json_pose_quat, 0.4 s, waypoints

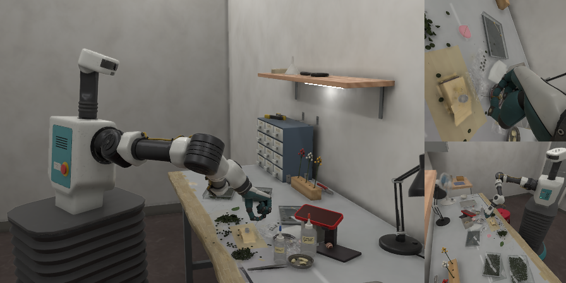R 443 -433 66, -6 -30 -95, 99 -11 -3, 0, tips 18 37 106, 19 52 109, 6 44 67, -10 41 60, -22 40 54. Camera -672 -1320 656, 69 69 -20, 70 -71 -3
{"arm": {"position": [0.443, -0.433, 0.066], "rotation": [0.090, 0.736, 0.660, -0.123], "gripper": 0.000, "thumb": [0.018, 0.037, 0.106], "index": [0.019, 0.052, 0.109], "middle": [0.006, 0.044, 0.067], "ring": [-0.010, 0.041, 0.060], "little": [-0.022, 0.040, 0.054]}}

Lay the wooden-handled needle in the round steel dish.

{"arm": {"position": [0.448, -0.459, 0.061], "rotation": [0.051, 0.862, 0.505, 0.004], "thumb": [0.018, 0.040, 0.105], "index": [0.020, 0.049, 0.107], "middle": [0.006, 0.044, 0.066], "little": [-0.021, 0.040, 0.054]}}
